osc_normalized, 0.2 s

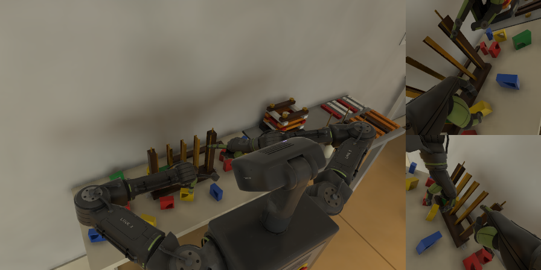R 419 -165 922, 22 16 -96, 78 56 27, 0, tips 28 84 87, 27 144 97, 6 40 64, -10 38 59, -21 38 54. L 418 7 851, -1 0 -100, -84 55 0, 38, tips 15 -21 124, 24 -73 125, 6 -73 125, -10 -40 66, -21 -39 60. Base. Camera -190 346 1736, 64 -40 -66, -49 -87 5

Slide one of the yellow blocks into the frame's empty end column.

[0.003, -0.003, -0.001, 0.000, 0.000, 0.000, 1.00, 0.000, 0.000, 0.000, 0.000, 0.000, 0.000, 0.000, 0.000, 0.000, 0.000, 0.000, 0.000, 0.000, 0.000, 0.000, 0.000, 0.000, 0.000, 0.000, 0.000, 0.000, 0.21, 0.000, 0.000, 0.000, 0.000, 0.000, 0.000, 0.000, 0.000, 0.000, 0.000, 0.000, 0.000, 0.000, 0.000, 0.000, 0.000, 0.000, 0.000]
